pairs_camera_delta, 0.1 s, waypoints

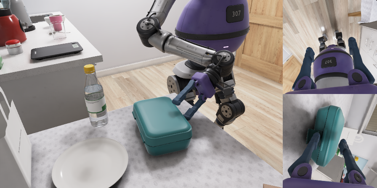R 131 45 661, -68 70 -22, -53 -68 -51, 58. L 483 -411 788, 6 87 48, -91 25 -33, 100. Camera 443, -6 -87 -48

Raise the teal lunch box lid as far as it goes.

R: position x=-6 y=-13 z=-7 rotation rx=+0.0 ry=-0.3 rz=+0.4 grip=+1 | L: position x=+0 y=+0 z=+0
